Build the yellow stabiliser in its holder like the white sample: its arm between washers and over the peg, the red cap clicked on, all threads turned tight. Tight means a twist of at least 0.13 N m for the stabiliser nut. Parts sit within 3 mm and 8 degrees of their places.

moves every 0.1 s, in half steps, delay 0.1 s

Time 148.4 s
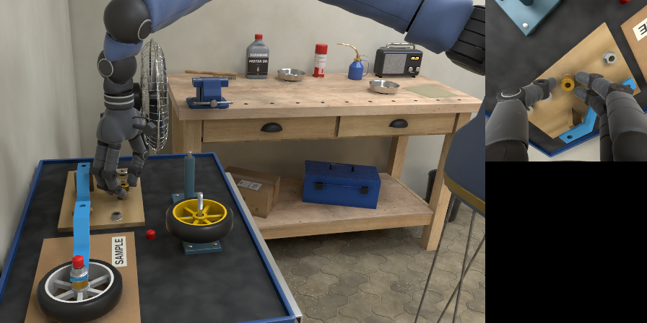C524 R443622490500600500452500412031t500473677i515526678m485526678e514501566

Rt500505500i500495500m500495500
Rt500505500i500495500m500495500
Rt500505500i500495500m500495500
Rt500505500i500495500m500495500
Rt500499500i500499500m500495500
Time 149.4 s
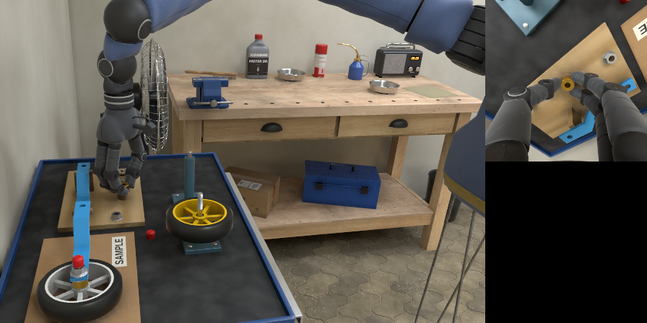C524 R443622490500600500452500412014t500481677i515518679m485517678e514501566

R503482499t500506498m500496499
R503478497
R503474497
R504474500
R503478499
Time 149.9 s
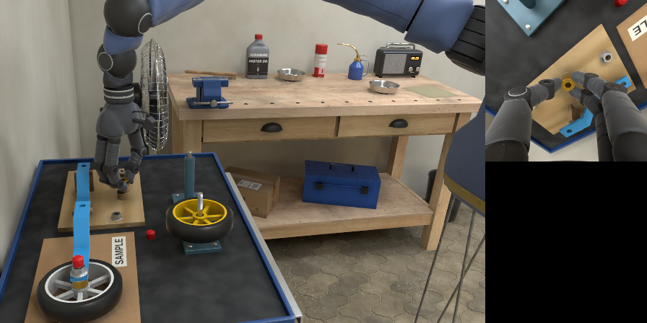C524 R443619490500600500452500412013t500482677i515518678m485516678e515499566

R503486499t500507497i500493497m500495498
Rt500508497i500492497
R503494499
hold
hold
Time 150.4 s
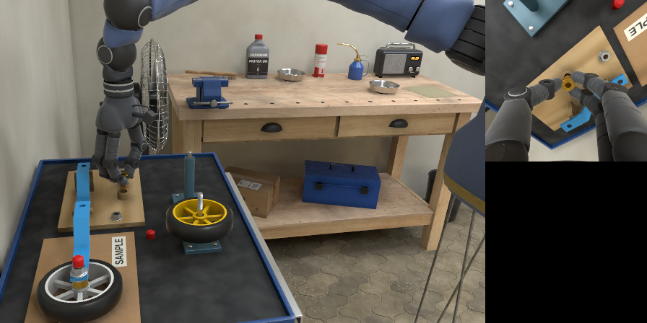C524 R443616490500600500452500412012t500482676i515518678m485516678e515498566

hold
R503472497
R507444494
R518418485e511462493
R533410476e514454490
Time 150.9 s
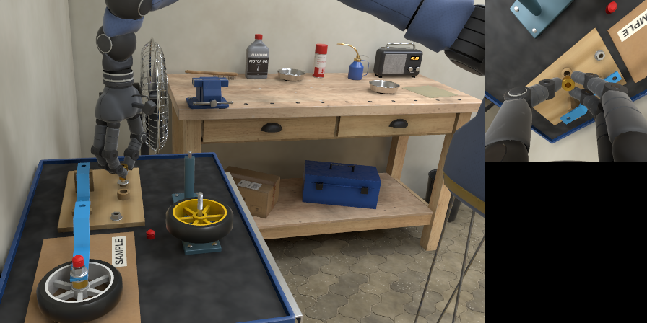C524 R444609489500600499452499412012t500482676i515518678m485516678e516495567

R551418459e514460492
R569440447e509472493
R581466438e504484491
R584482435e500492487
R587494434498500499500e499492485
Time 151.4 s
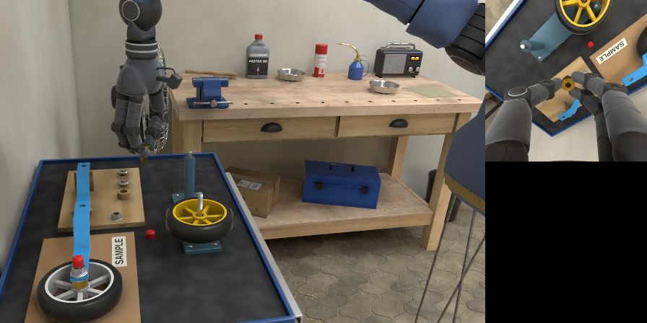C524 R460594477499600500452499412012t500482676i515518678m485516678e520485566

R587496432e506470472
R589498433e506468468
R589502433e499486470
R577508441e491504478
R562514453498500499500e488512481
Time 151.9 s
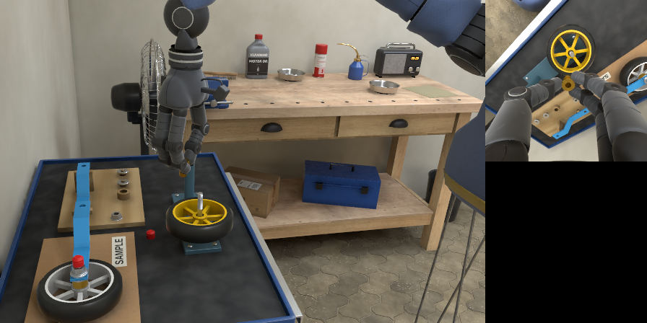C524 R482594460499600499452499412012t500482676i515518678m485516678e521478559

R538514472e491514490
R518512485e491514495
R508508495e494512500
Re496508500
R503500499
